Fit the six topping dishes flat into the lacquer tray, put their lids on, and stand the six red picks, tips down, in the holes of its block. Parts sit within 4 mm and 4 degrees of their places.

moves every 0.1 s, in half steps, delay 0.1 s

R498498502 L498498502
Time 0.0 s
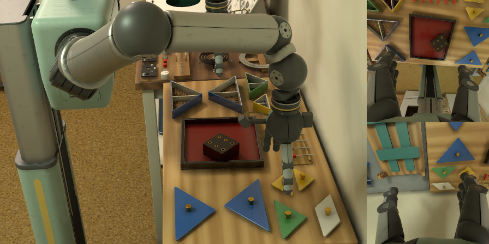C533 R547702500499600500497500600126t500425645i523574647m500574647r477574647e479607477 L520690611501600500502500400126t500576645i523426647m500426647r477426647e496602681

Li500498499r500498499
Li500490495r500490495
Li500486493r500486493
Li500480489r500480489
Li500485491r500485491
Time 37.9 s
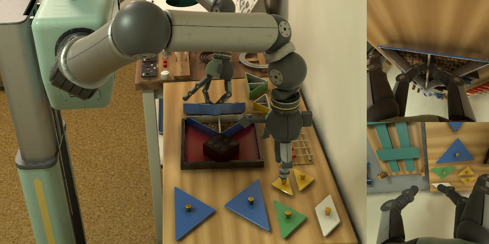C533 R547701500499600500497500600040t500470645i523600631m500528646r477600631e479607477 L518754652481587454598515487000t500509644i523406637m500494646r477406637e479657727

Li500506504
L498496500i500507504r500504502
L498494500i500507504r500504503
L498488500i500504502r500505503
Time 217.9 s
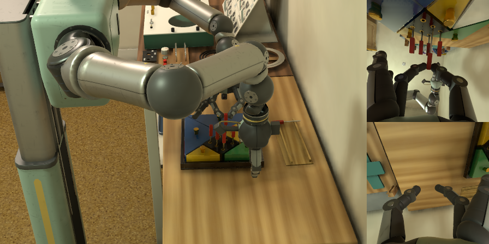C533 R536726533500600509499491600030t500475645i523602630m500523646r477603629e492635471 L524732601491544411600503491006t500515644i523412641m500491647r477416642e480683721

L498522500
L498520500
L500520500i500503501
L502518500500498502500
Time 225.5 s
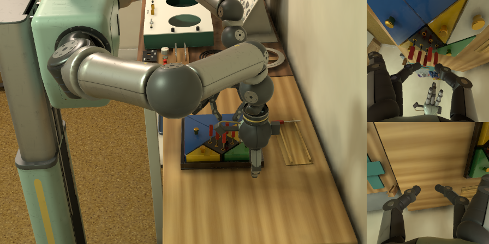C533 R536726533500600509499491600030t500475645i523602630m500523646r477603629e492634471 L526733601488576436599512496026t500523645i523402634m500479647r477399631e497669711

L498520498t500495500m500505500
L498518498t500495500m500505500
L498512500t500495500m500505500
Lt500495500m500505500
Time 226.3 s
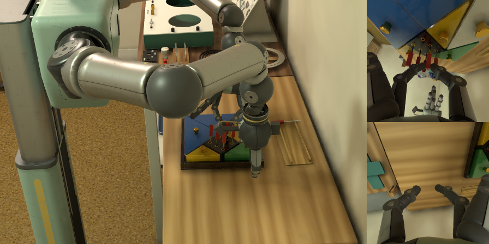C533 R536726533500600509499491600030t500475645i523602630m500523646r477603629e492634471 L526738600488576436599512496007t500513645i523399631m500489648r477400631e497671710

Lt500492496i500503503m500515492r500503502
Lt500490495i500506505m500516492r500506505
Lt500489496i500507505m500516493r500507505
Lt500489496i500507505r500505503
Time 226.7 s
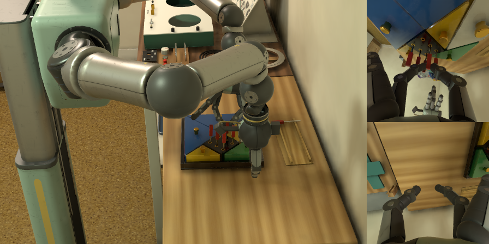C533 R536726533500600509499491600030t500475645i523602630m500523646r477603629e492634471 L526738600488576436599512496005t500513644i523404635m500491646r477406636e497671710

Li500505504r500504503
Li500506504r500506504
hold
Lt500490496i500503502r500503502
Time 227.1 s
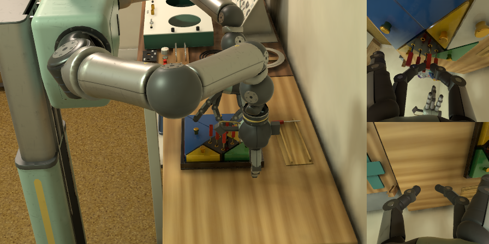C533 R536726533500600509499491600030t500475645i523602630m500523646r477603629e492634471 L526738600488576436599512496005t500512645i523411640m500490647r477412640e497671710

Li500502501r500501501
hold
Lr500499499
Li500502501r500498499
hold
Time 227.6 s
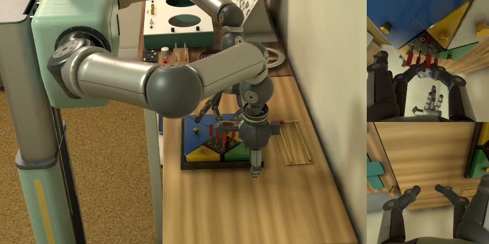C533 R536726533500600509499491600030t500475645i523602630m500523646r477603629e492634471 L526738600488576436599512496005t500512645i523415642m500490647r477414642e497671710

hold
Li500502501
L498496500500502498500
hold
L496496500500502496500i500502501
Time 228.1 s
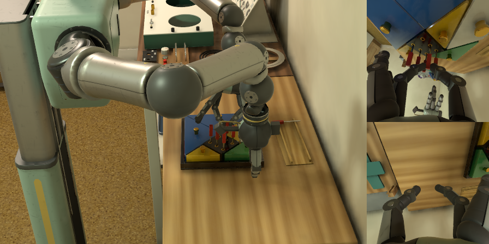C533 R536726533500600509499491600030t500475645i523602630m500523646r477603629e492634471 L526737600488576436599512495005t500512645i523417643m500490647r477413641e497671710

L496498500500504494500
L496498502500504494500
L496500502500504496500
hold
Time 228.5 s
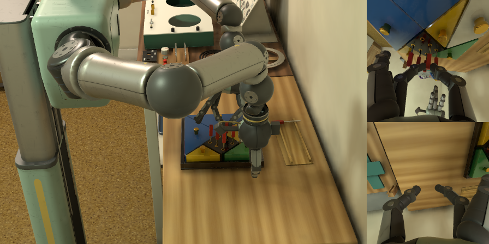C533 R536726533500600509499491600030t500475645i523602630m500523646r477603629e492634471 L525737600489577437599508492005t500512645i523418644m500490647r477413641e497670711

L498502500
L498502500
L498502500
hold
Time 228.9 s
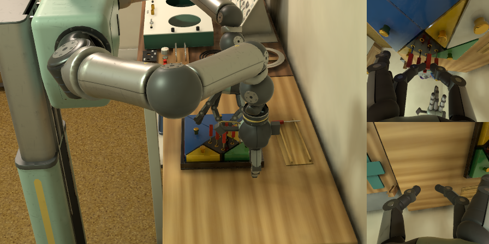C533 R536726533500600509499491600030t500475645i523602630m500523646r477603629e492634471 L525738600489577437599508492005t500512645i523418644m500490647r477413641e497671710

hold
Lt500495498m500508497r500499499
L498502502t500499500m500501500r500499500
Lt500501500m500499500
Lt500501500r500499499
Lt500501500m500500499
Lt500502500m500499500
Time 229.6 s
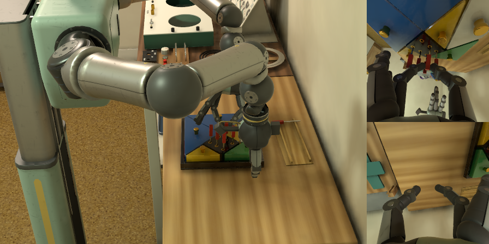C533 R536726533500600509499491600030t500475645i523602630m500523646r477603629e492634471 L525738600489577437599508492008t500514645i523418644m500488647r477413641e497671710

Lt500505500m500496500
hold
Lt500503500i500493496m500496500r500496498
Lt500501500i500487492m500498500r500490493
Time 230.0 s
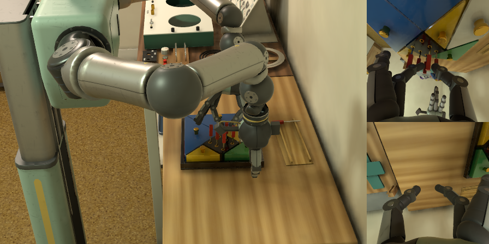C533 R536726533500600509499491600030t500475645i523602630m500523646r477603629e492634471 L525738600489577437599508492015t500518645i523418644m500485647r477413641e497671710

Li500487492r500489492
Li500489492
Lt500501500i500492493m500499500r500493494
L500490504t500505500i500496496m500496500
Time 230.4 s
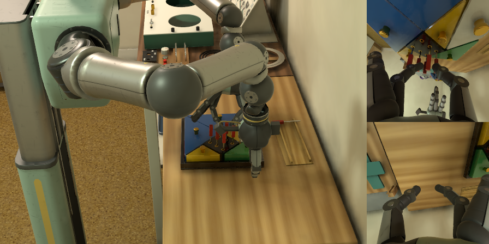C533 R536726533500600509499491600030t500475645i523602630m500523646r477603629e492634471 L525738600489577437599508492017t500518645i523404635m500483647r477402633e497671710

L500478506500500498500t500506500i500497497m500494500
L503458510502504494500r500498498
L509444513507510486500i500496497e508454500
L521450519514518473500
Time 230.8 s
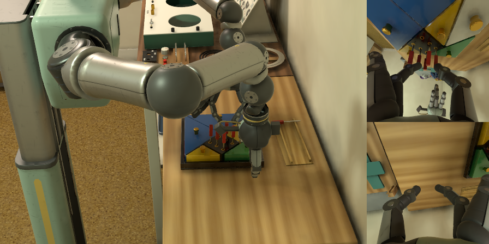C533 R536726533500600509499491600030t500475645i523602630m500523646r477603629e492634471 L527732602490578438599505490028t500523645i523405636m500478647r477398630e498665711

L533466526520526461500i500495496
L540482532525534453500i500496496
L544492537531540450500i500496496
L546498537535542450500
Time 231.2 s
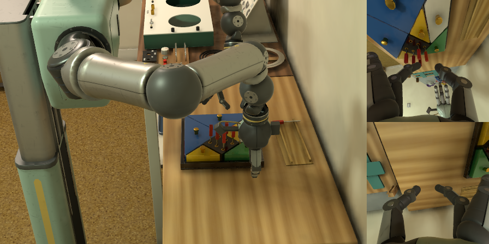C533 R536726533500600509499491600030t500475645i523602630m500523646r477603629e492634471 L535726608503588453592478467029t500524645i523401632m500477647r477398629e501655708

L546498537535542454500i500497498
L548498539539542456500
L546502537542542460500i500496496
L544510537544544462500
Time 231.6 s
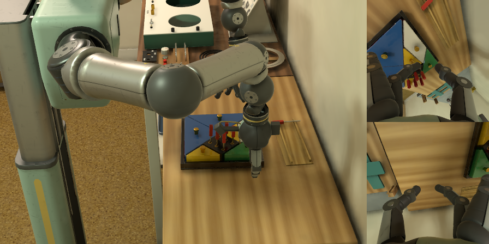C533 R536726533500600509499491600030t500475645i523602630m500523646r477603629e492634471 L546726617523594475565466432029t500524645i523400631m500477647r477398629e505647702

L544522537544544464500i500498498
L546536537548542469500e524490459
L546550537550540471500e529498450
L540554532545536476500
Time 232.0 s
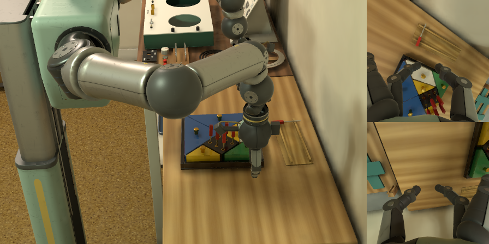C533 R536726533500600509499491600030t500475645i523602630m500523646r477603629e492634471 L557732625541591497530483406029t500524645i523397629m500477647r477398629e510645694

L532558528541530480500
L521556519527520487500
L509556511514510495500
L502552504
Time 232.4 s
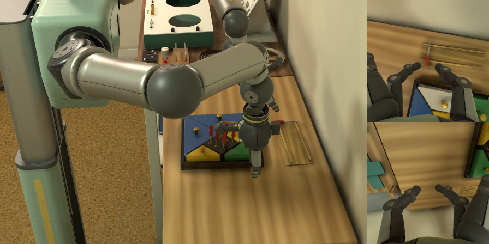C533 R536726533500600509499491600030t500475645i523602630m500523646r477603629e492634471 L564744631552585511510506401029t500524645i523397629m500477647r477398629e514651687

L498544502500500498500
L496528502500500498500
L496514500
hold
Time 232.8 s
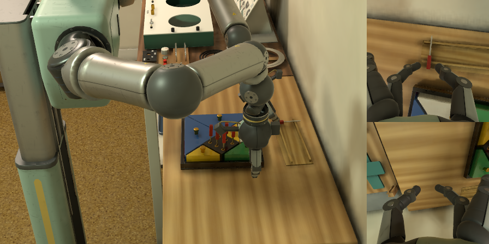C533 R536726533500600509499491600030t500475645i523602630m500523646r477603629e492634471 L564752631553584512509508401029t500524645i523397629m500477647r477398629e514655686

hold
L498498502
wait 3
L498502502t500496500m500505500
L498508502t500494500m500506500
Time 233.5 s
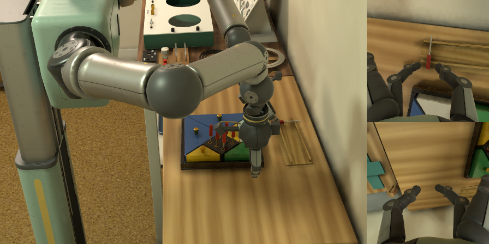C533 R536726533500600509499491600030t500475645i523602630m500523646r477603629e492634471 L564753631553584512509508401029t500524645i523397629m500477647r477398629e514655686

L496518502m500506500
L496522502t500494500m500506500
L498518502t500494500m500506500
L498512502t500495500m500506500
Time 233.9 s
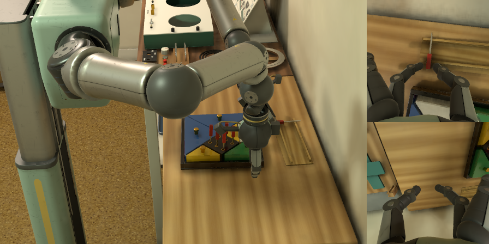C533 R536726533500600509499491600030t500475645i523602630m500523646r477603629e492634471 L564757631553584512509508401015t500518645i523397629m500485647r477398629e514658686

Lt500495500m500506500
Lt500495500m500506500
L498500502t500499500m500503499
Lt500495498i500502502m500509496r500502502
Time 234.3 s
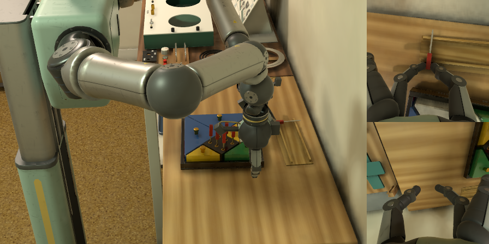C533 R536726533500600509499491600030t500475645i523602630m500523646r477603629e492634471 L564758631553584512509508401007t500514646i523397629m500489648r477398629e514658686

Lt500492496i500506505m500515493r500506505
Lt500489495m500517491
L498498502i500506505r500506505
L498492502t500489495i500506505m500517492r500506505
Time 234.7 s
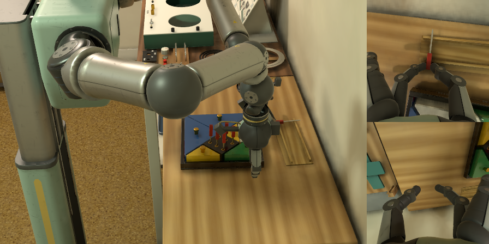C533 R536726533500600509499491600030t500475645i523602630m500523646r477603629e492634471 L564758631553584512509508401005t500513645i523402633m500491647r477403633e514658686

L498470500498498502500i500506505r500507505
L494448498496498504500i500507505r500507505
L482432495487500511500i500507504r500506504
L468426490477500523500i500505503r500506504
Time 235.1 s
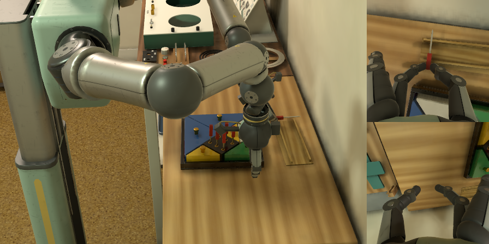C533 R536726533500600509499491600030t500475645i523602630m500523646r477603629e492634471 L563751631551586510510505401004t500513645i523409639m500490647r477410639e513653690

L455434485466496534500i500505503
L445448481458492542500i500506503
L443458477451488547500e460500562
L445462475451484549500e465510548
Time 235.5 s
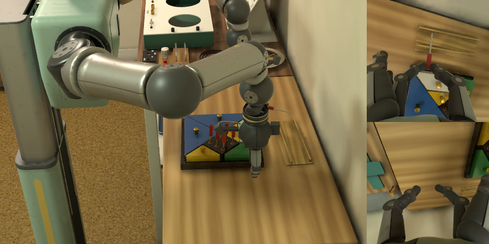C533 R536726533500600509499491600030t500475645i523602630m500523646r477603629e492634471 L553738627527595486516482403004t500513645i523417643m500490647r477415642e505649703

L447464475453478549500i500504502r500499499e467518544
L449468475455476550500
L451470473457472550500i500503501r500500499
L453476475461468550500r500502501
